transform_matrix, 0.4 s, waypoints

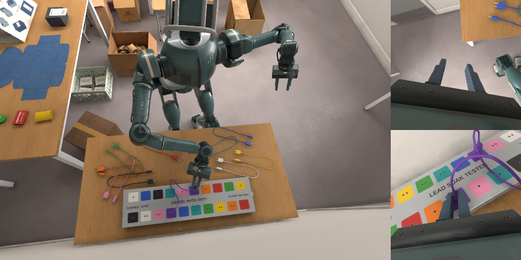R 600 -188 71, 65 -47 -60, -58 -82 0, 11. L 313 398 256, 35 13 -93, -52 -79 -31, 42. Base. Camera 697 -267 1045, -37 18 -91, 36 93 4
right matrix: 0.491 -0.578 0.652 0.600 -0.343 -0.816 -0.465 -0.188 0.801 0.005 -0.599 0.071; gripper: 0.011
left matrix: 0.776 -0.525 0.350 0.313 -0.594 -0.794 0.127 0.398 0.211 -0.307 -0.928 0.256; gripper: 0.042
base: 0.000 0.000 0.000

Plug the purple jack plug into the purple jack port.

right matrix: 0.505 -0.574 0.644 0.600 -0.348 -0.819 -0.457 -0.188 0.790 0.006 -0.613 0.052; gripper: 0.000
left matrix: 0.776 -0.525 0.348 0.315 -0.594 -0.794 0.128 0.398 0.209 -0.306 -0.929 0.256
